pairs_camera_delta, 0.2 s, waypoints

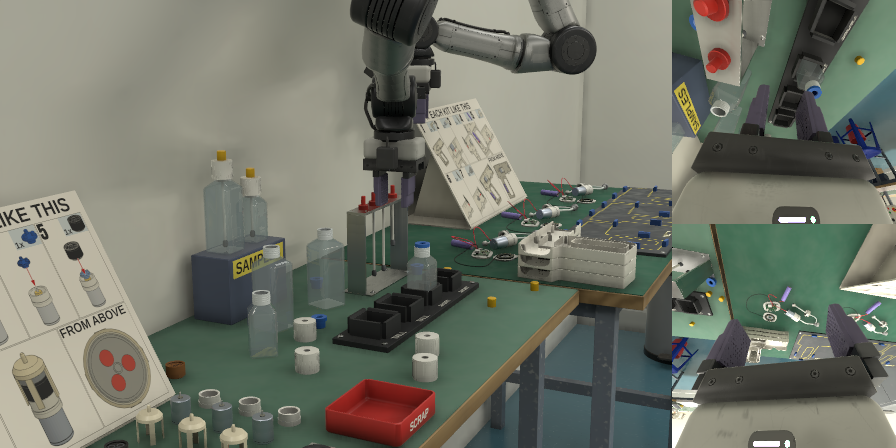R 170 -228 1946, 2 98 21, 15 -21 96, 94. L 100 -44 1594, 2 98 22, 93 7 -37, 35. Base. Camera 479, -2 -98 -21

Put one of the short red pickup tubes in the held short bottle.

R: position x=+0 y=+0 z=+0 | L: position x=-37 y=-31 z=+31 rotation rx=+0.1 ry=+0.9 rz=+0.1 | base forward=+0 left=+0 turn_left=+0.0
